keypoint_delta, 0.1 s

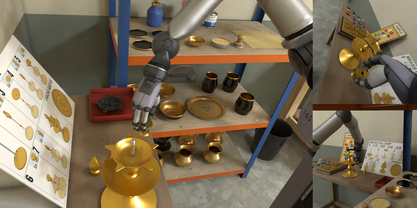R 16 422 480, 0 100 0, -45 0 -89, 29, tips 13 19 104, 21 61 105, 5 61 105, -8 36 47. Base. Camera 578, 6 60 80, 99 -10 0

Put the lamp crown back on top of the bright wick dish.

R500435493492499486505499513t502520494i498489497m500490497r500500500 B500500500
